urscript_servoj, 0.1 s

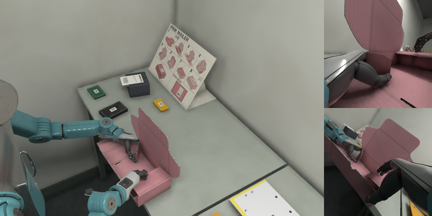R joints 20 34 -38 130 11 -60 34, 455 -96 74, 31 22 -93, 85 37 37, 80, tips 15 -1 124, 21 94 125, 4 94 125. L joints 33 17 -24 62 111 -48 -45, 556 67 6, -4 -85 -52, -85 30 -43, 41, tips 35 -27 122, 21 -87 125, 4 -78 125. Torso joints 294. Base. Camera 224 -707 1037, 37 65 -66, 87 -49 0
servoj([0.3549, 0.6008, -0.6592, 2.2764, 0.1992, -1.0530, 0.5934]) # right
rq_move(42) # right
set_thumb([0.015, -0.001, 0.124]) # right
set_index([0.021, 0.094, 0.125]) # right
set_middle([0.004, 0.094, 0.125]) # right
servoj([0.5787, 0.2987, -0.4267, 1.0859, 1.9335, -0.8371, -0.7877]) # left
rq_move(146) # left
set_thumb([0.035, -0.027, 0.122]) # left
set_index([0.021, -0.087, 0.125]) # left
set_middle([0.004, -0.078, 0.125]) # left
set_torso([0.294])
set_base([0.000, 0.000, 0.0000])

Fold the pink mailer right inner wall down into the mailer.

servoj([0.3616, 0.5398, -0.6606, 2.2540, 0.1265, -1.1009, 0.6324]) # right
set_thumb([0.015, 0.000, 0.125]) # right
set_index([0.021, 0.095, 0.125]) # right
servoj([0.5647, 0.2893, -0.4200, 1.0613, 1.9293, -0.8410, -0.8443]) # left
rq_move(120) # left
set_thumb([0.015, -0.013, 0.125]) # left
set_index([0.021, -0.080, 0.126]) # left
set_middle([0.004, -0.077, 0.125]) # left
set_torso([0.293])
set_base([0.000, 0.000, -0.0002])
